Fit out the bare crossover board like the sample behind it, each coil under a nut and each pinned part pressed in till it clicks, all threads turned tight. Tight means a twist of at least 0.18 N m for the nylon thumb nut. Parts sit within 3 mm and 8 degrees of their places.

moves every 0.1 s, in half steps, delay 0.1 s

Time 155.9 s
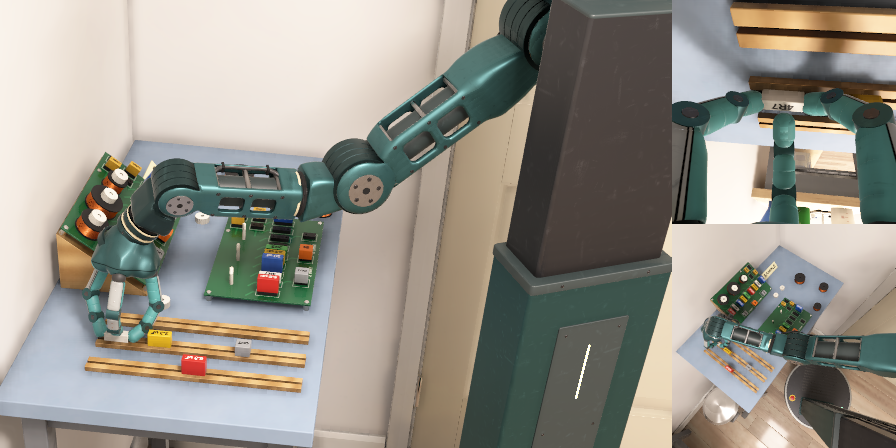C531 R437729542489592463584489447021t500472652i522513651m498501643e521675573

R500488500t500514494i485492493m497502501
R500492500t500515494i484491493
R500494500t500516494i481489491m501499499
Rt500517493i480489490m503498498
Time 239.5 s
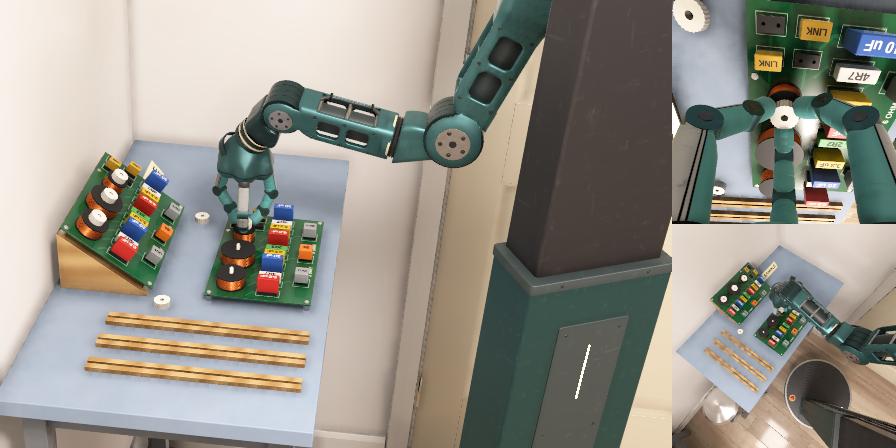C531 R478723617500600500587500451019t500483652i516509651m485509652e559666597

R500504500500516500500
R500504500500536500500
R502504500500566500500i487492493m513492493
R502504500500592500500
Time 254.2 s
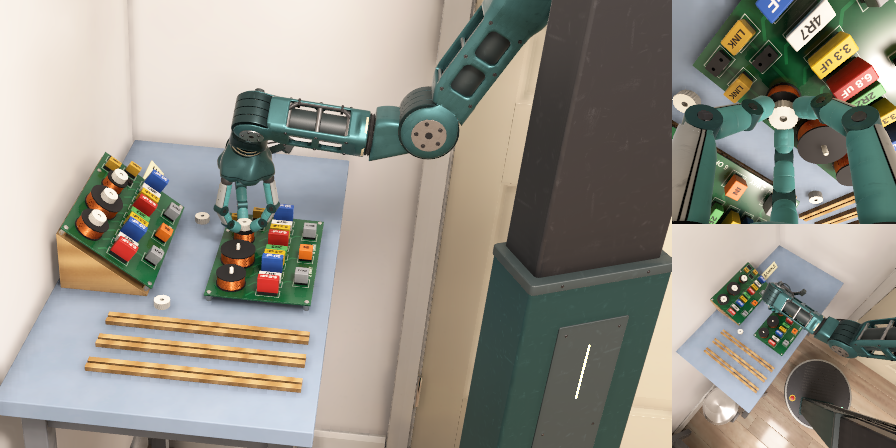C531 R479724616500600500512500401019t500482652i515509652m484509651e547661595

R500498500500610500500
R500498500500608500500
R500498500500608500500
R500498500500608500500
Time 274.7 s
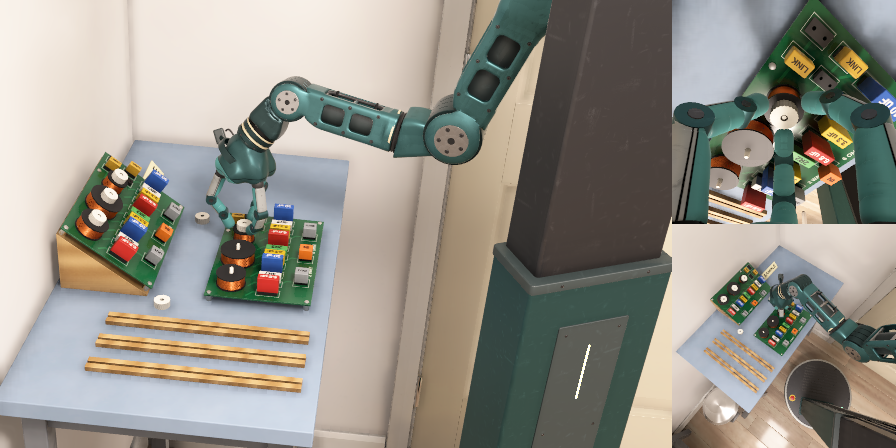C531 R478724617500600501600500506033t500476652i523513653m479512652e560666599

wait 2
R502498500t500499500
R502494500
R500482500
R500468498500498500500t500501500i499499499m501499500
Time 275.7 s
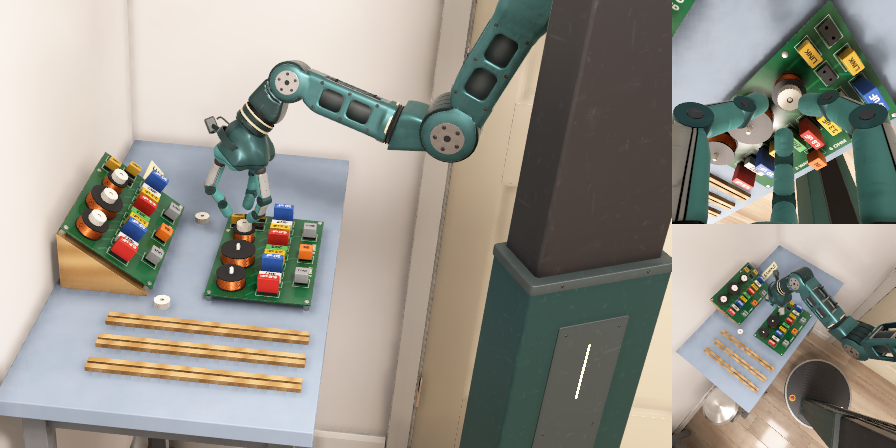C531 R477716614499600501596500528031t500475652i520512652m480512652e558666600

R485500476500412500500i501501500
R483500477498412500500t500499500m498501501
R483500475498410500500
R483500477500410500500
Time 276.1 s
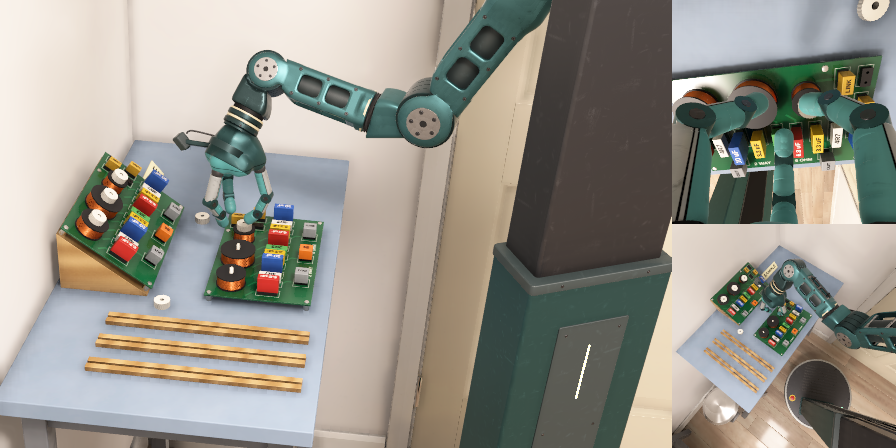C531 R474716609500600500559500581032t500475653i521512652m479512652e549662603

R485500474500410500500
R483498475498408500500
R483500475498408500500
R483500477500410500500
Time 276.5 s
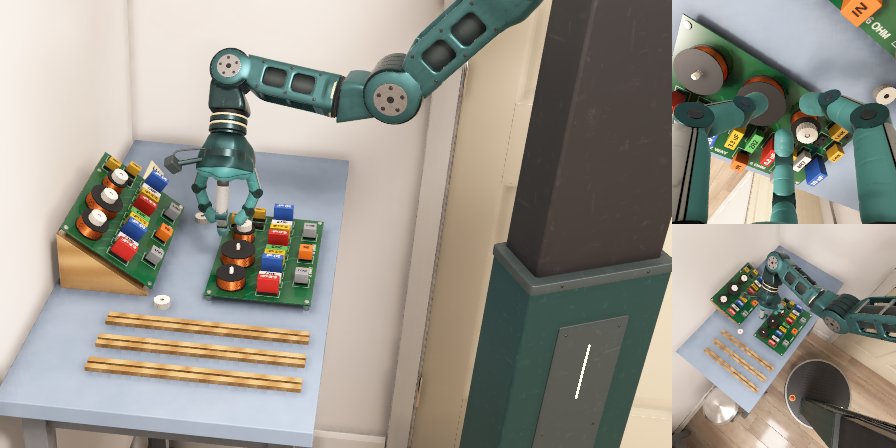C531 R471716604499600500495500600033t500475652i521512652m478512653e536654605

R485500476500412500500
R485500476500414500500
R487500476503412506500
R487498474504408511500
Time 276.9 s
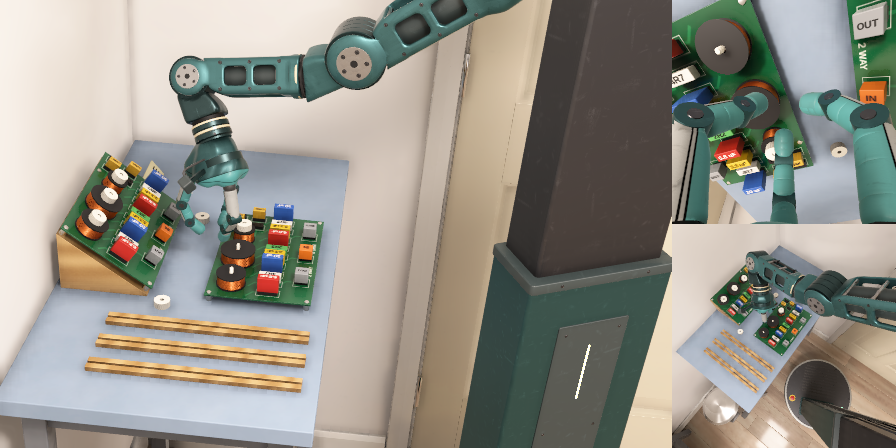C531 R467716599499600500435499576033t500475652i521512652m478512653e520639603

R489500474505406515500
R487500474507406517500
R489502474508406513500
R485500474511404506500
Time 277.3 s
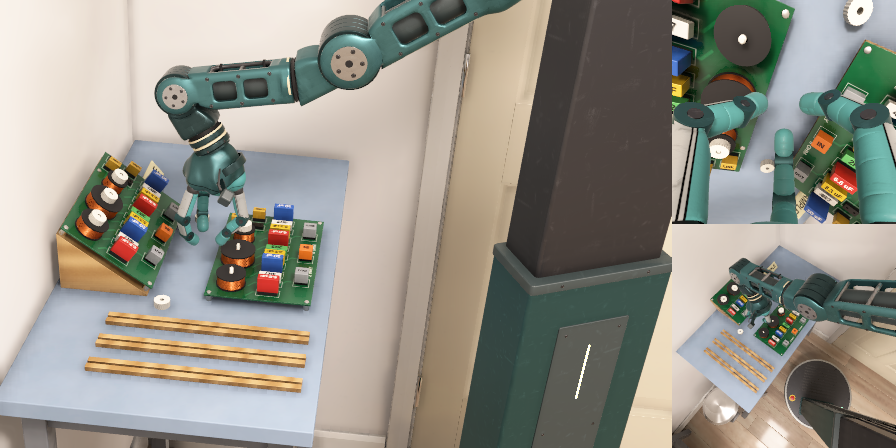C531 R464716593488599500402488516033t500475652i521512652m478512653e516636596

R485500474513404502500
R485500474513404502500
R485500474512402498500
R485500474513402494500
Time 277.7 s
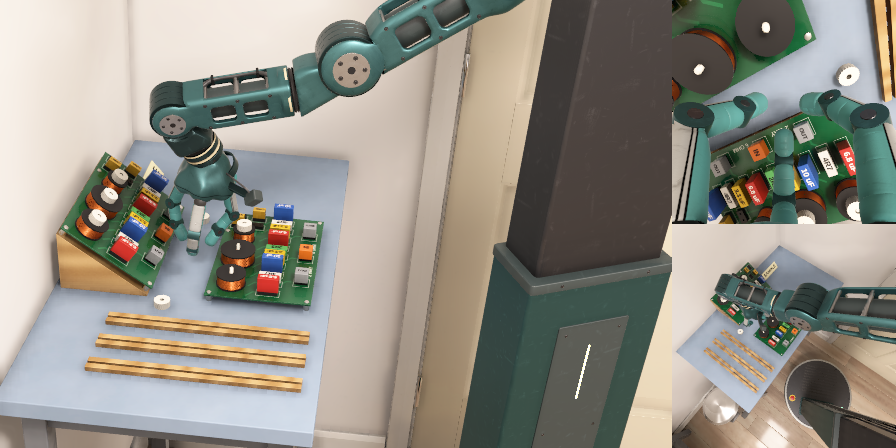C531 R461716588486599499417488446033t500475652i521512652m478512653e516635587

R485498474513402494500
R485500474511402492500
R485502474508400488500
R483500475506400487500
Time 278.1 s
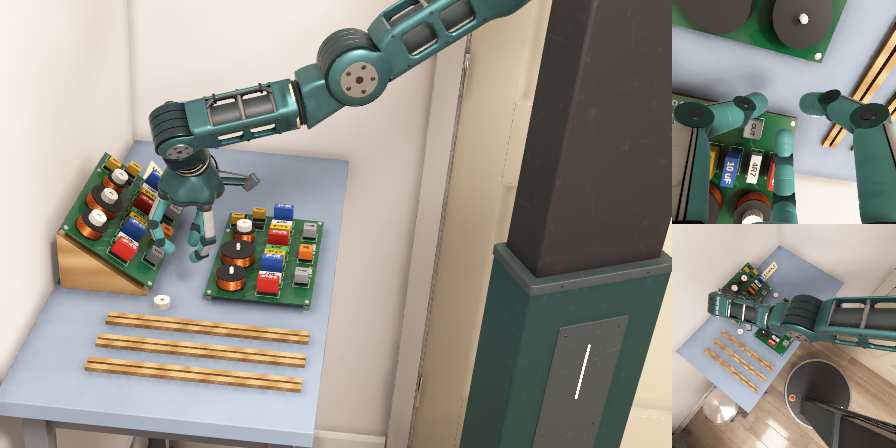C531 R457716583494600499475498403033t500475652i521512652m478512653e517635579

R485500474504400489500
R485500474501398496500
R487502476500398500500
R488500478500398502500
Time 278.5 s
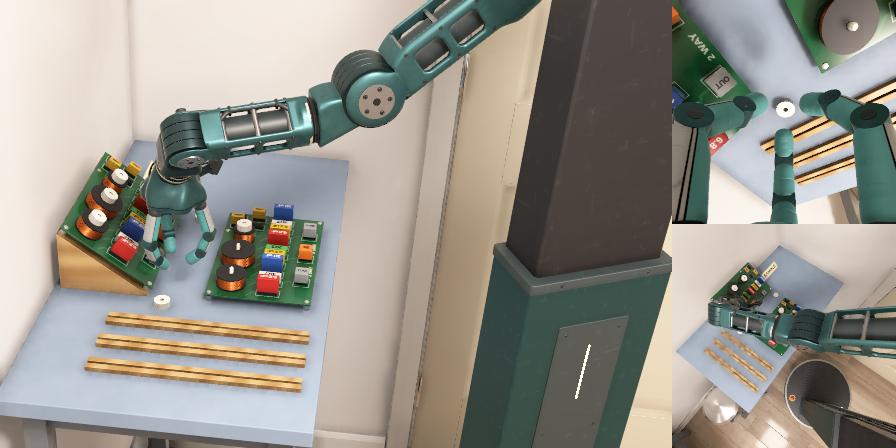C531 R454716577501600500549499413033t500475652i521512652m478512653e523642577

R487500476500398502500
R485502476498398500500
R487514482498414500500
R490528488500436502500
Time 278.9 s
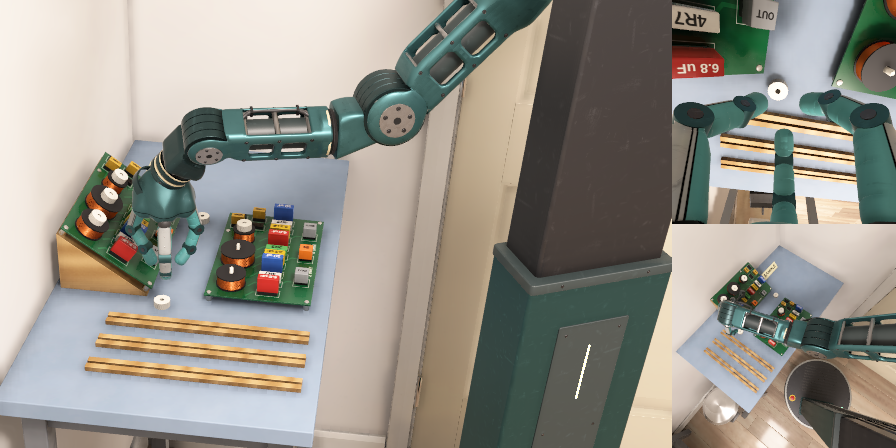C531 R451717572500600500595500469033t500475652i521512652m478512653e531650580

R497536492500464500500
R499534496498486500500
R500522500
R500510500500500500500
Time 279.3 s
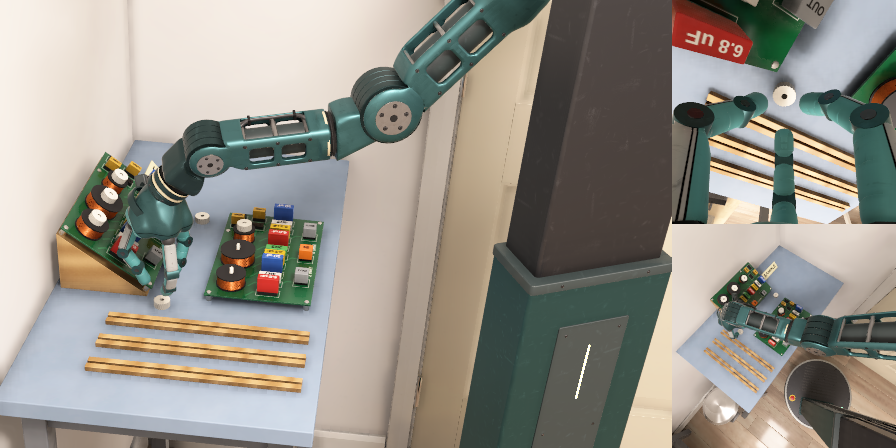C531 R450724570500600500600500492033t500475652i521512652m478512653e530650581

R500500500
hold
hold
R500512500
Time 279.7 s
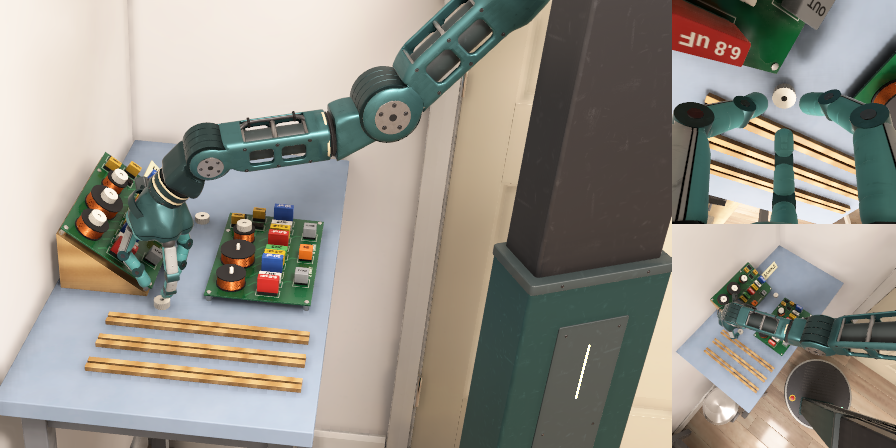C531 R450724570500600500600500492033t500475652i521512652m478512653e530649581

R500530500
R500538502
R500538502
R500526500
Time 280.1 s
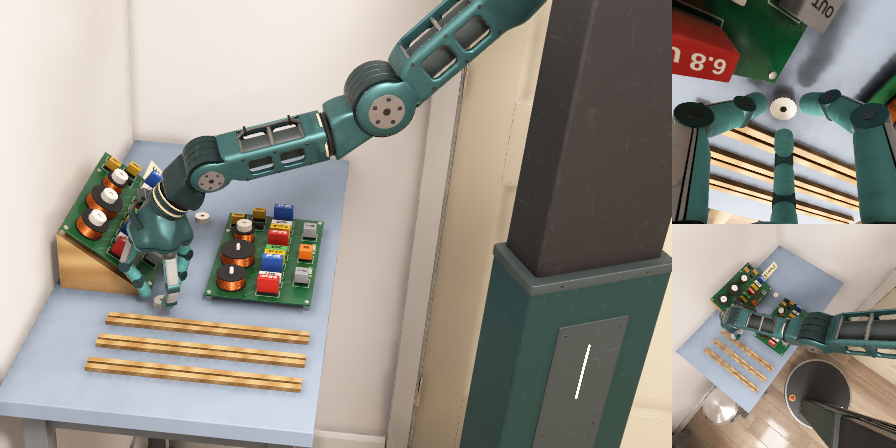C531 R450730570500600500600500492033t500475652i521512652m478512653e528647581

hold
hold
Rt500501500m501500500
Rt500505500i496498500m504498500
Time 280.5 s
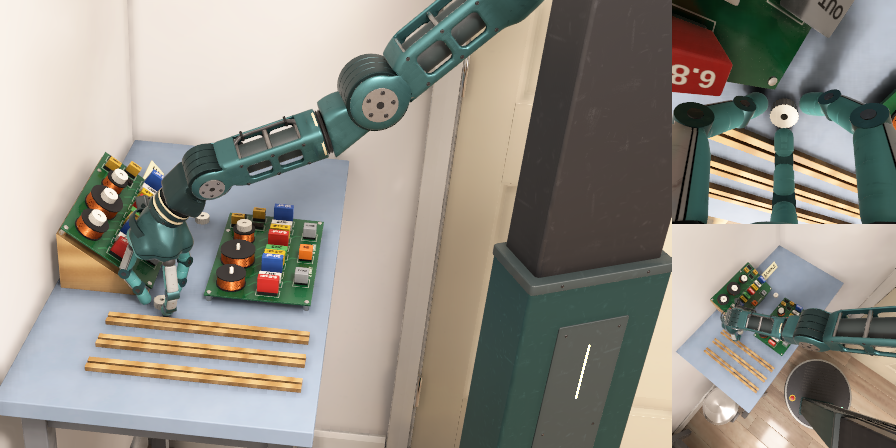C531 R450732570500600500600500492032t500475652i521512652m479512652e525645580

hold
Rt500505500m504498500
Rt500505500i496498500m504498500
Ri496498500m504498500
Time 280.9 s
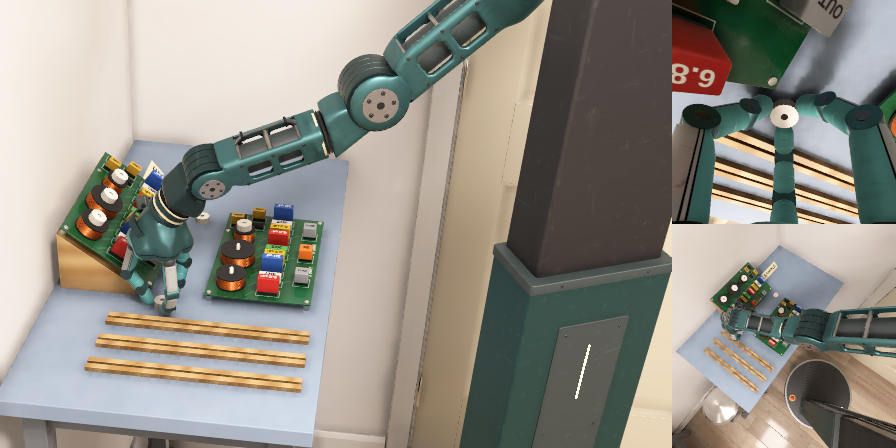C531 R450732570500600500600500492024t500480652i518510652m483510652e525645580

Rt500501499i498499499m502499499
Rt500506497i492496496m508495496
Rt500511494i487492492m514492492
Rt500513494i484491491m516491491
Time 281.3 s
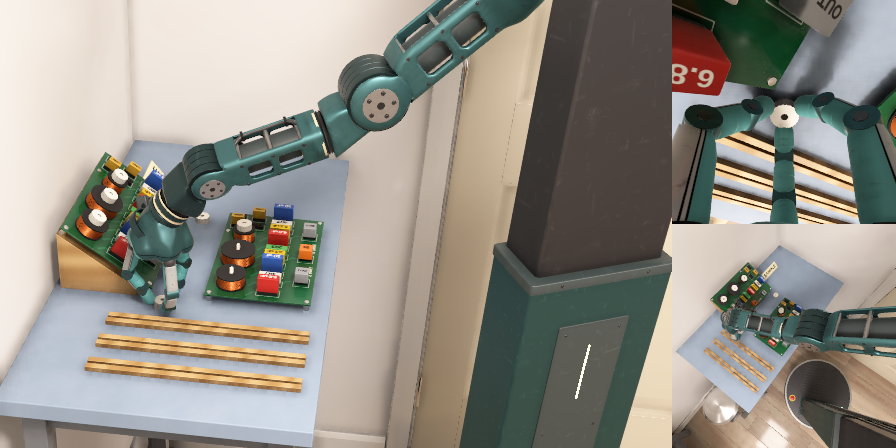C531 R450733570500600500600500492021t500482652i517510652m484509652e525645580

hold
hold
hold
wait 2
R500490500
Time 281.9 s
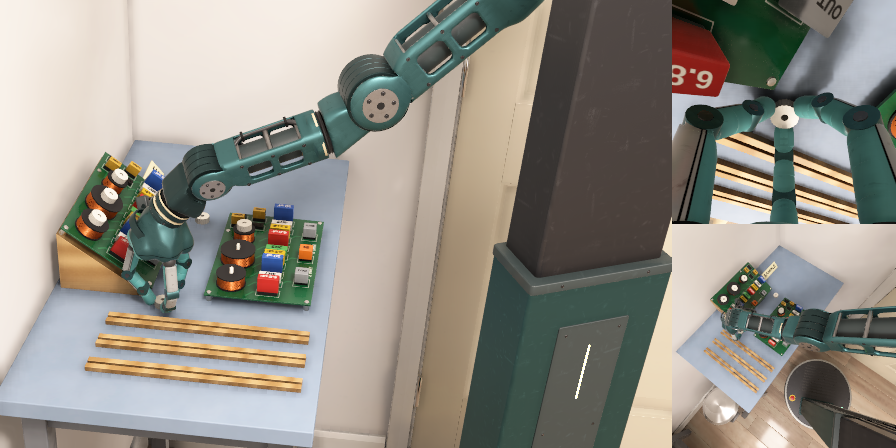C531 R450733570500600500600500492019t500483652i516509651m485509652e525645580

R500474500
R500452500
R502436502
R525440512500504500500
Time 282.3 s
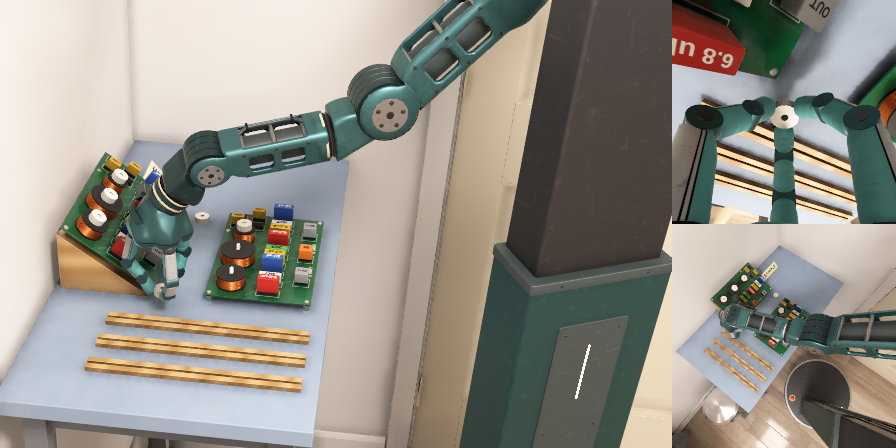C531 R450725570500600500600500492019t500483652i516509651m485509652e529649581

R554458527500508500500
R576480537500510498500
R587492541500512498500
R581500540500512500500
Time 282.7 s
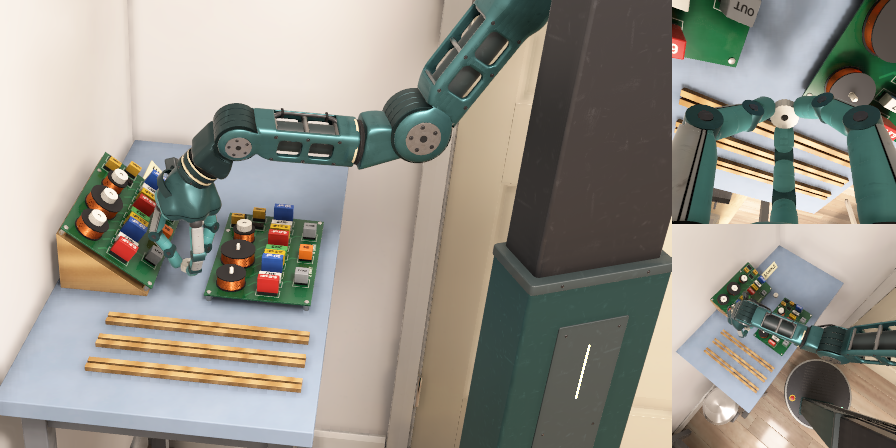C531 R462718576500600500599500486019t500483652i516509651m485509652e542659585

R569504534500510500500
R547508524
R525516514502504498500
R509514506
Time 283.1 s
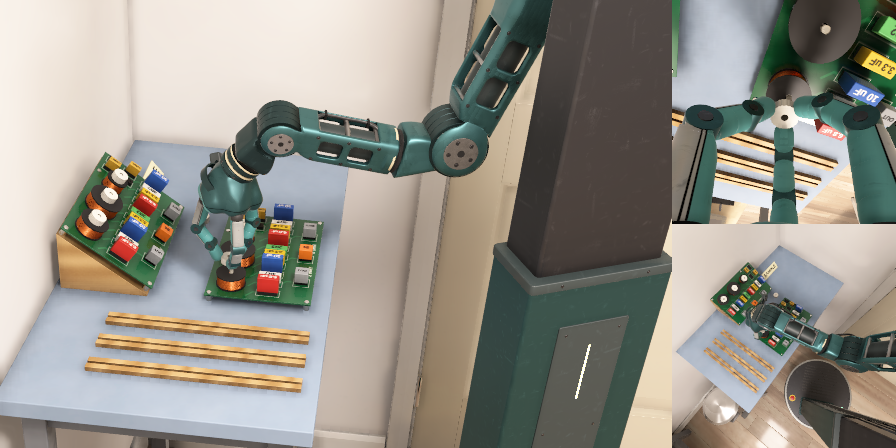C531 R475719582499600500598500480019t500483652i516509651m485509652e557666588

hold
hold
hold
hold
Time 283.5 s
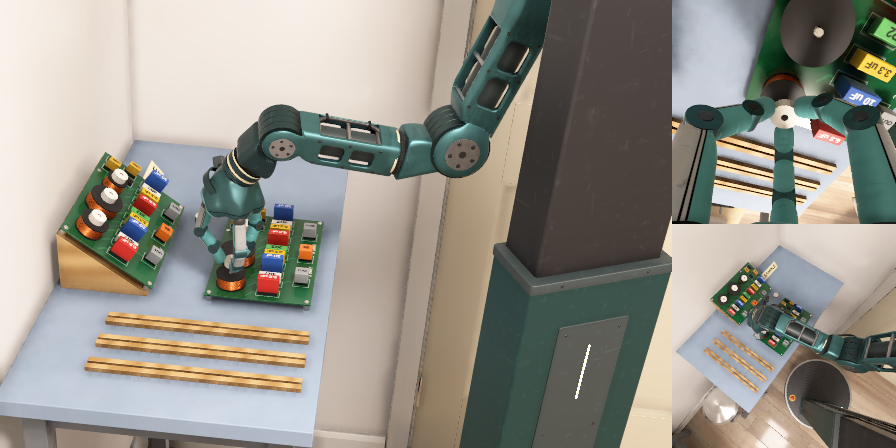C531 R476720583500600500598500479019t500483652i516509651m485509652e558666588

hold
R498500500
hold
hold
hold
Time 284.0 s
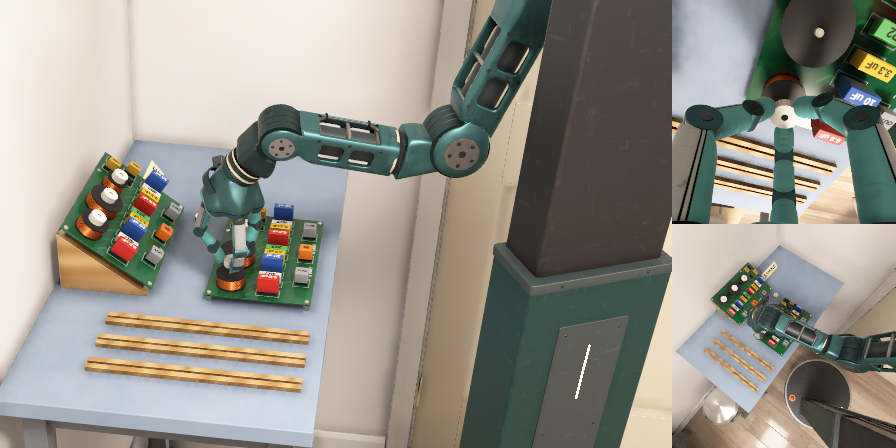C531 R476720583500600500598500479019t500483652i516509651m485509652e558666588

R500504500
R500508500
R500510498
R500510500
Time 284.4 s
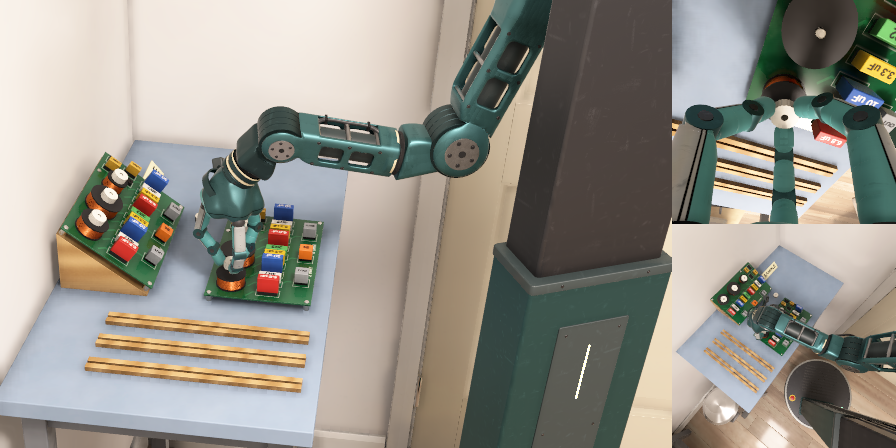C531 R476721583500600500598500479019t500483652i516509651m485509652e558666588

R500508500
R500506500
R500504500
hold
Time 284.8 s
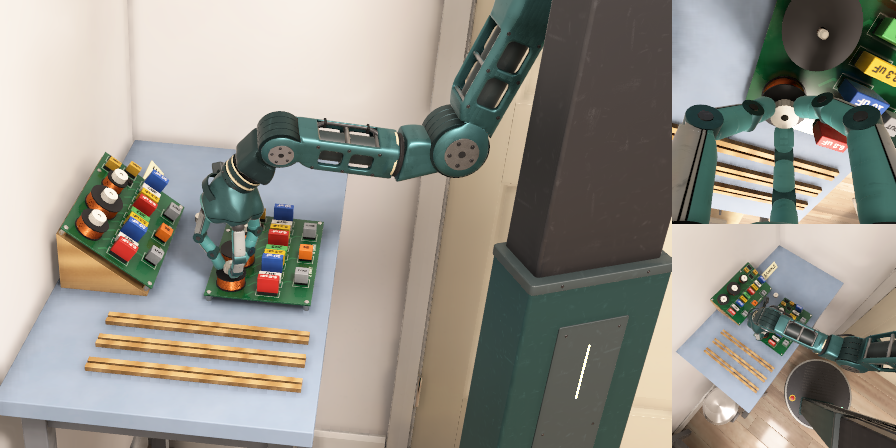C531 R476723582500600500598500479019t500483652i516509651m485509652e558666588

hold
R500502500500516500500
R500504500500536500500t500511495i486492493m514492492
R500504500500566500500
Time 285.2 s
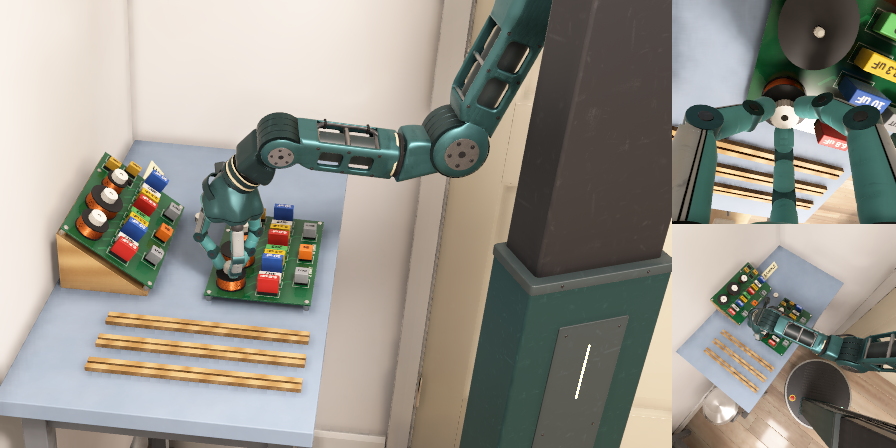C531 R476723583500600500596500471019t500483652i516509651m485509652e558666588

R500504500500592500500
R500504500502604500500
R500502500502608498500
R500502500500608498500
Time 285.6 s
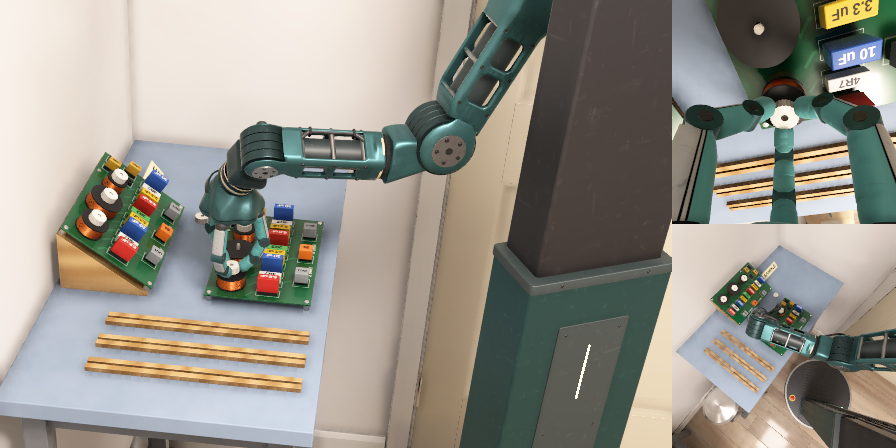C531 R476723583500600500558500418019t500483652i516509651m485509651e551663584

R500504498500608500500
R500502498502608500500
R500502498502608498500
R498502498500608498500t500510495i487492493m513493493
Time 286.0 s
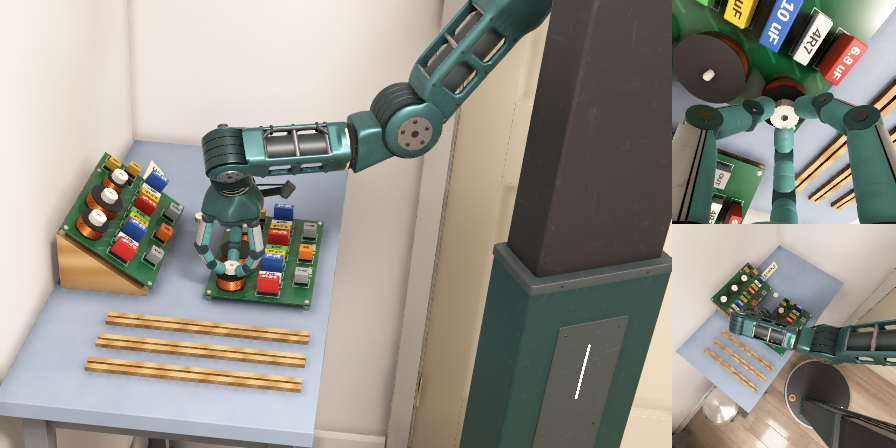C531 R476723583499600500482500402019t500483652i516509651m485509651e538655581

R498502498500608500500
R500502498500608500500
R500502500498608500500
R498502500498608498500
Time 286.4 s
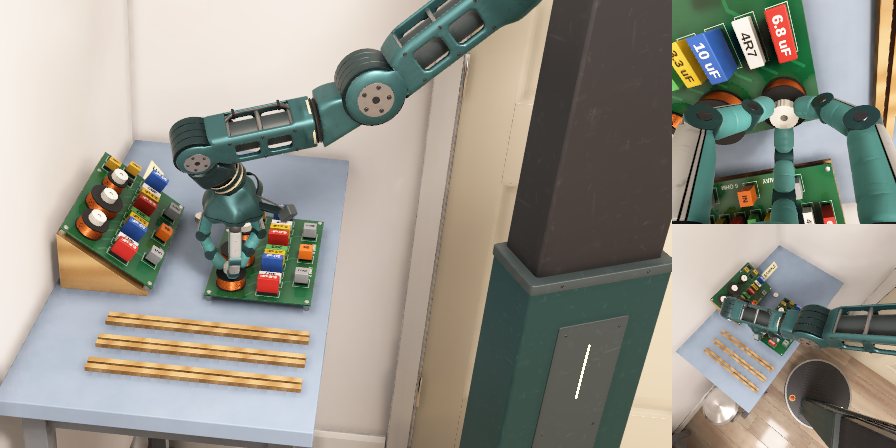C531 R476723583499600501417500444019t500482652i516509651m485509651e523643582

R498502498498608498500
R498502498500608500500
R498502500500608500500
R498502500498608502500
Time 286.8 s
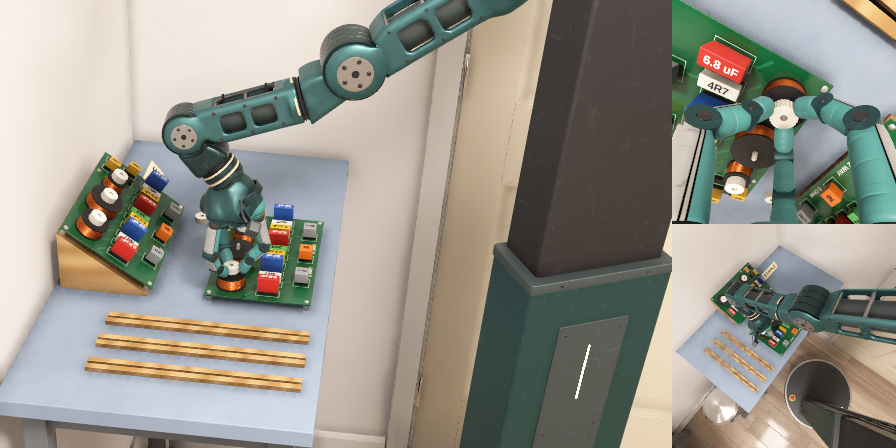C531 R476723583501600502402500520019t500482652i516509651m485509651e517637588

R498502500498608502500
R498502500498608502500
R498502500498608502500
R498502500498608502500
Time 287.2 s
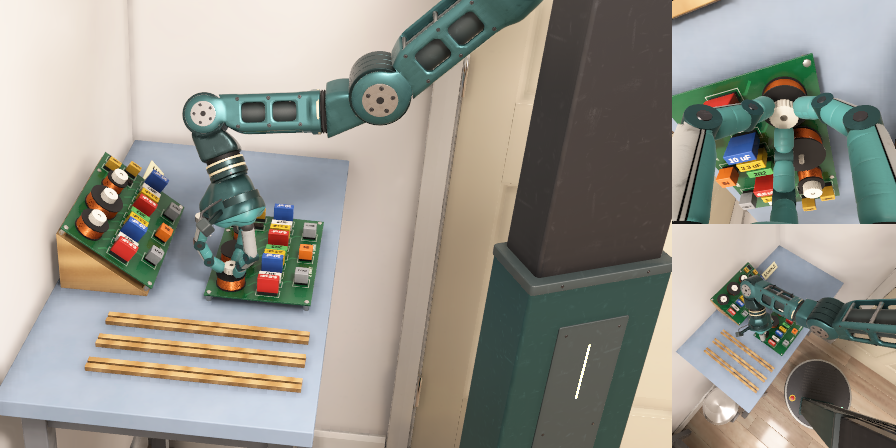C531 R476723583501600501446499584019t500482652i516509651m485509651e528649594

R498502500498608502500i488492494
R498502500498608502500
R498502500500608502500
R498502500500608502500
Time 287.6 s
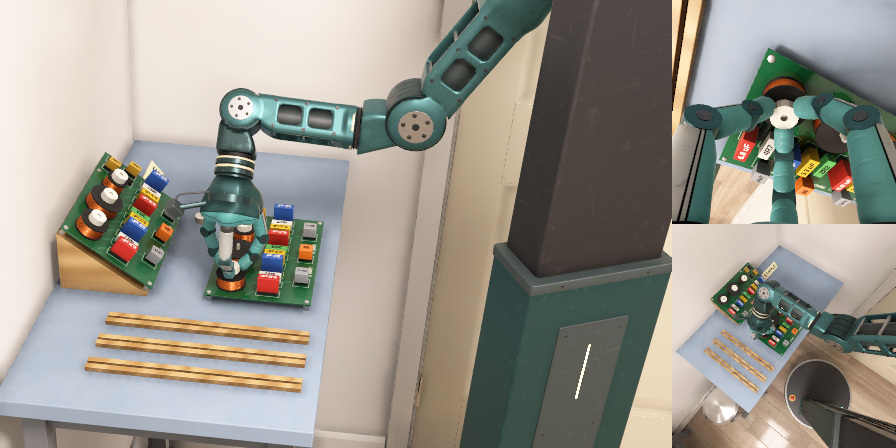C531 R476723583501600501522499598019t500482651i516509651m485509651e543659595

R498502500500608502500t500508496i491494495m510494495
R500502500500608502500t500503499i497498499m503498499
R498502500500600502500t500499500i501500500m499500500
R498500500501564504500t500499500
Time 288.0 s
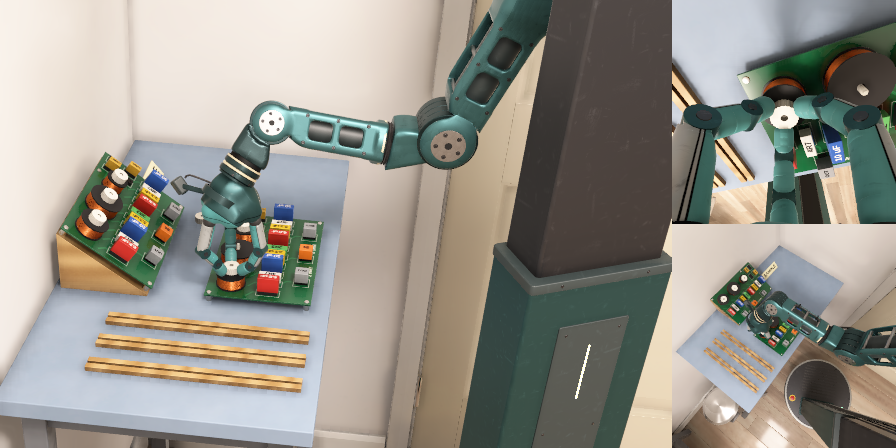C531 R476723582502600500585498553020t500482652i516509652m484509652e555665593

R498500500501524504500t500498500i501501500m499501500
Rt500498500i501501500
hold
R500500500500498500500m500500499
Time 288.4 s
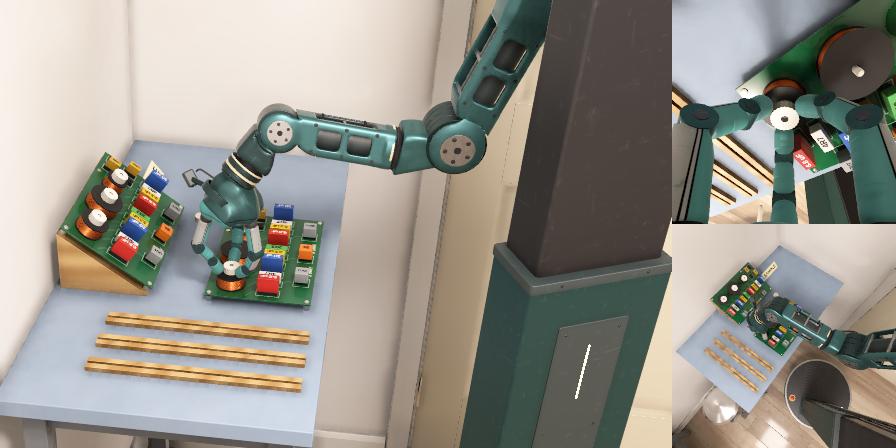C531 R475723583500600500593500536025t500479652i518510652m482510652e558666591

R502500500500484500500
R502500500500466500500
R502500502500434498500
R500498502500404498500t500499500i501501500m499501501
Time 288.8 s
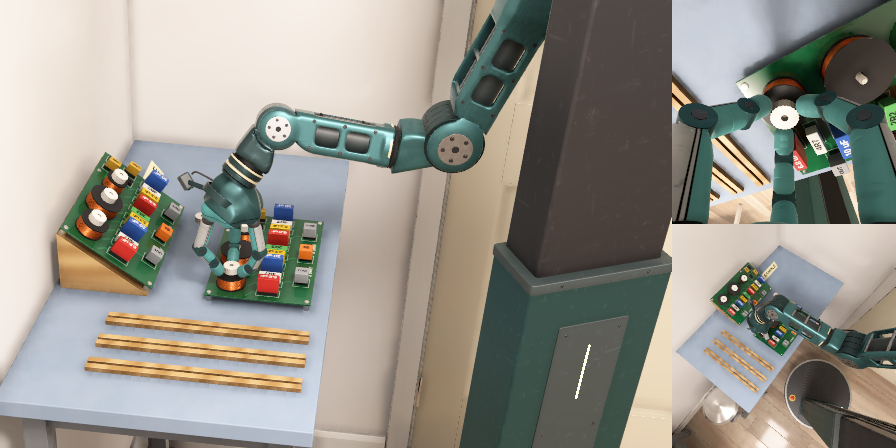C531 R476723582500600501585499553025t500479652i518510652m482510651e557666592

R498498500500390500500
R498500500498388500500
R498500500498388500500t500499500m499501500
R498498500500388500500t500499501i501501501
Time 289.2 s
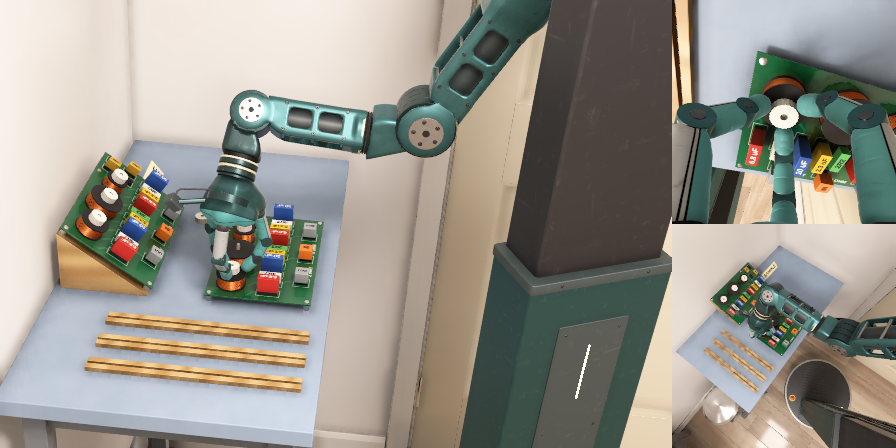C531 R476723583500600500521499598027t500478652i519511652m481511652e547661595

R498498500500388500500
R498500500500388498500m499501501
R500500498500388498500
R500498498500388498500
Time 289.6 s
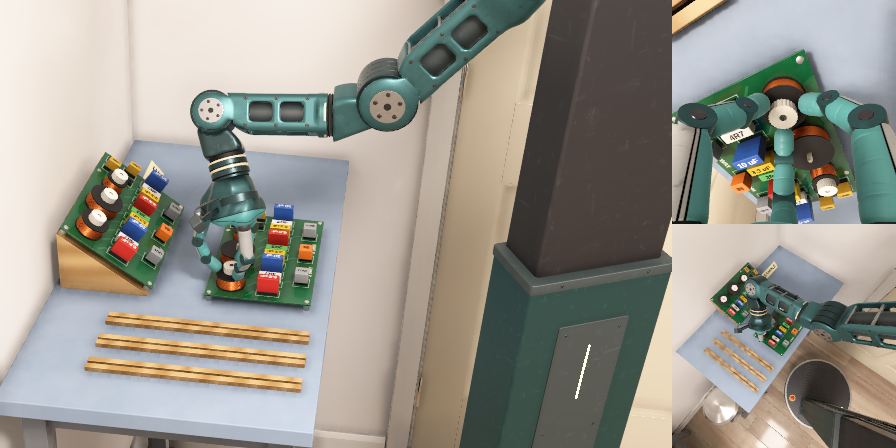C531 R476723583500600501441499581030t500477653i520512653m480512652e532652595

R500498498500388498500
R500500498500390500500
R502500498500388500500
R502500500500388498500
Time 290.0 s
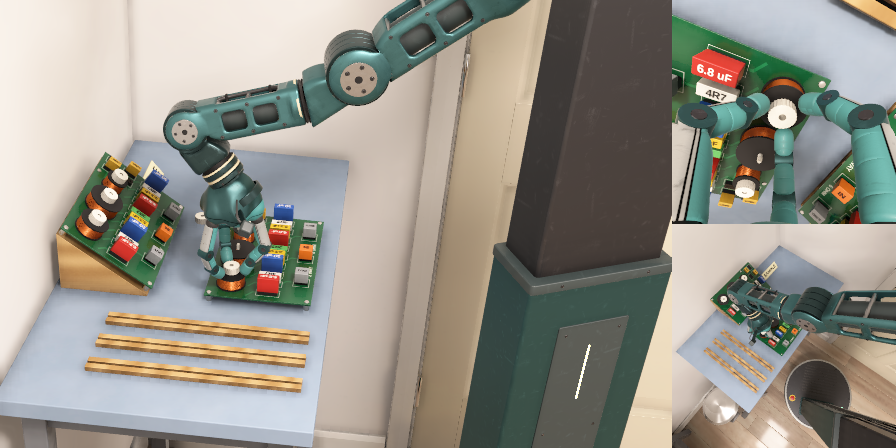C531 R475723583500600500401500511030t500477653i520512653m479512653e519639589

R502500500500388498500
R502500500500388500500
R502500500500388500500
R502500500500390500500
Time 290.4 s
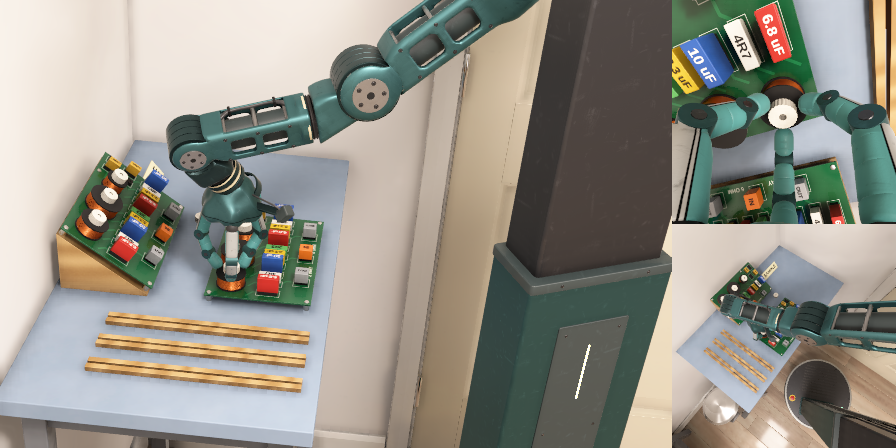C531 R476723583500600500425500434030t500477653i520512653m479512653e522642582

R502500500500388500500
R502500500500388500500
R502500500500388502500
R502500502500388502500
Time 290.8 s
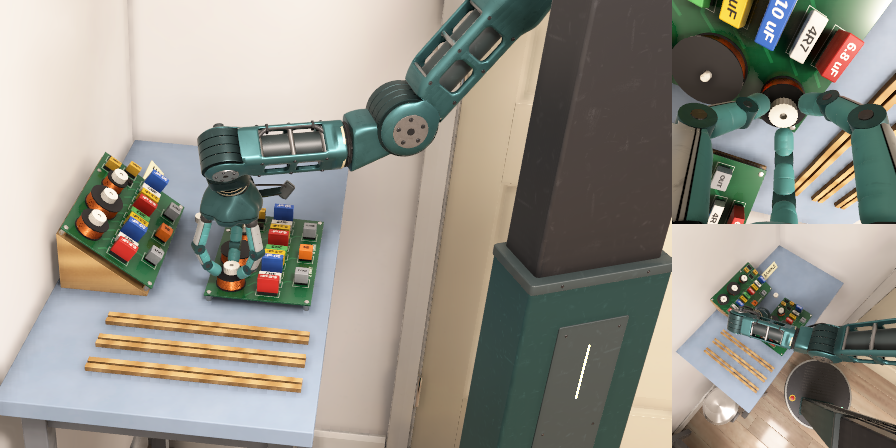C531 R475723582501600499499499400030t500477653i520512653m479512653e536654581

R502500502500388500500
R502500500500390500500
R502502502500390500500
R500502502500394500500t500503500i497498500m503498500
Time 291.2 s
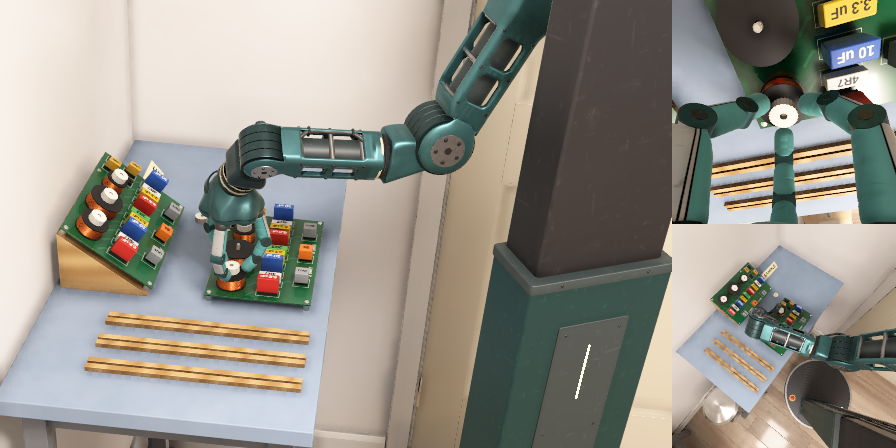C531 R476723582501600500573499432030t500477653i520512653m479512653e551663584

R498500502500420502500t500505500i495497500m505497500
R498498502500450502500t500505500m505497500
R500500500500476502500t500502499i498499499m502499499
R500500500500500500500t500505497i493496496m507496496
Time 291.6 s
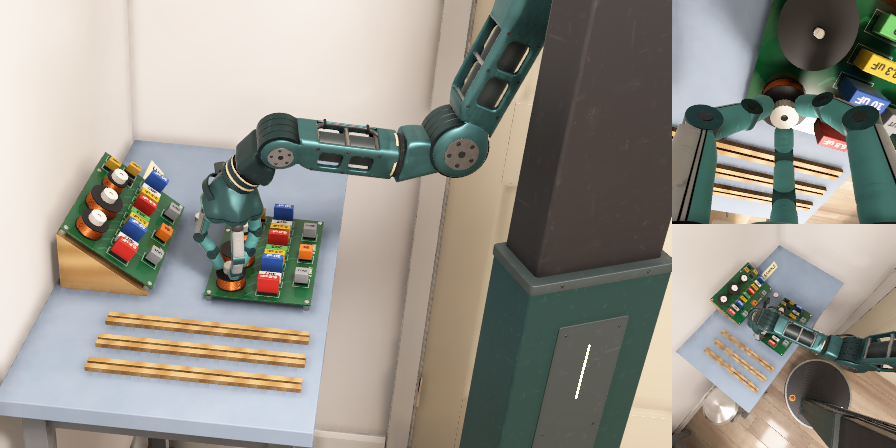C531 R476723583500600501597500477023t500481653i517510653m483510653e558666588

R502500500500544498500t500509495i487493493m513493493
R502500500500586500500t500512495i485491492m515491492
R500500500500606500500
R500498500500610500500
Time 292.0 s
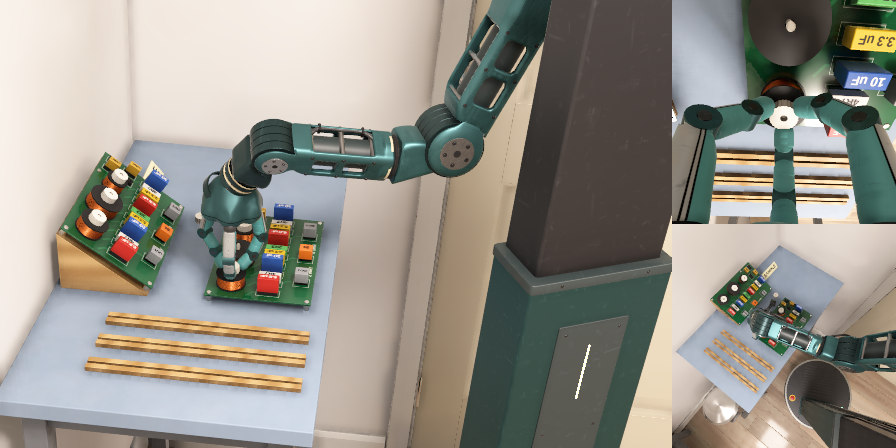C531 R476723583501600500580500440019t500482652i515509652m484509652e555665586

R500498498502610500500
R500500498502610500500
R500498498500610500500
R500498498500608500500
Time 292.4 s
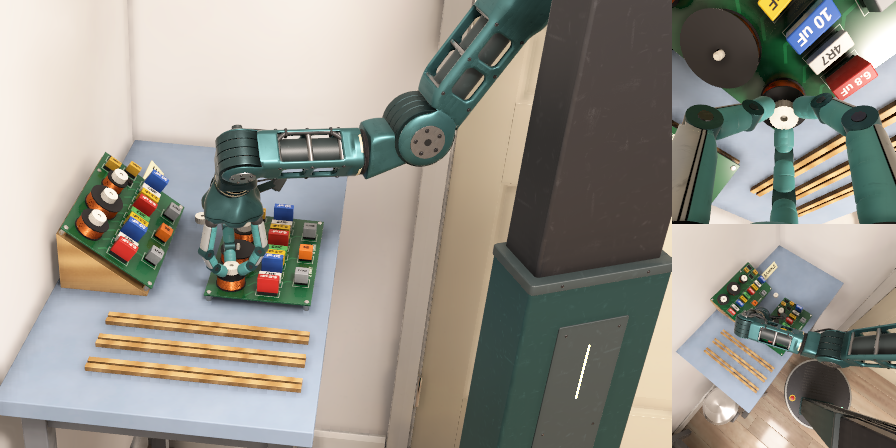C531 R476723583500600500511500401019t500482652i515509652m484509652e543658582

R500500500500608500500
R500498500500610500500
R500498500500608500500
R498498500500608500500
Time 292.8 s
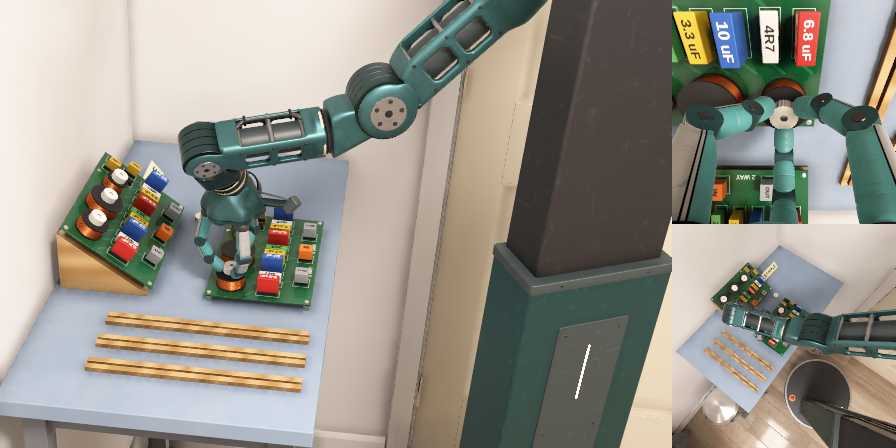C531 R476723583500600500435500424019t500482652i515509652m484509652e528648581

R498498500500608500500
R500498500500610500500
R500498500500610500500
R498498500500608500500
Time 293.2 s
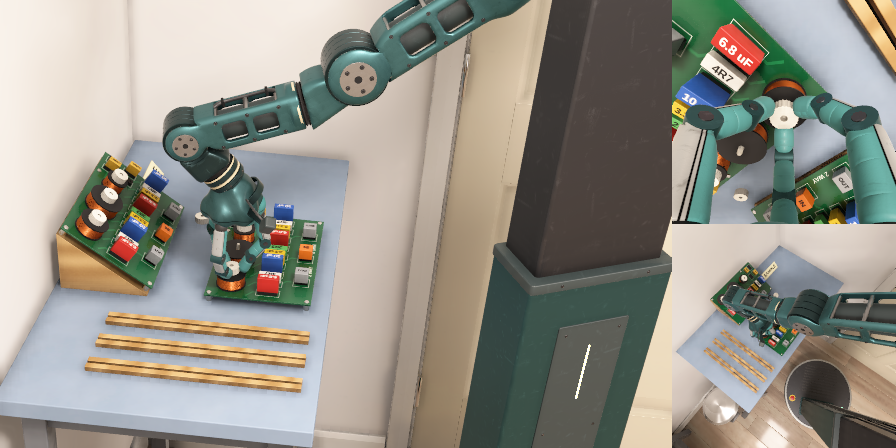C531 R476723583500600501400500494019t500482652i515509652m484509652e518638585

R498498500500610500500
R500498500500610502500
R500498500500608502500
R500500500498608502500
